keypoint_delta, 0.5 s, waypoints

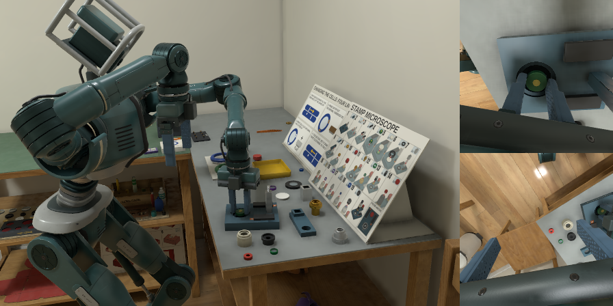R -132 328 952, 0 100 -1, 20 1 98, 110. L -1 578 1149, 0 100 0, 95 0 -33, 29. Base. Camera 616, -2 33 94, 100 5 0

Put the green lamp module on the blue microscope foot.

R500500500 L501504500502500498494500501
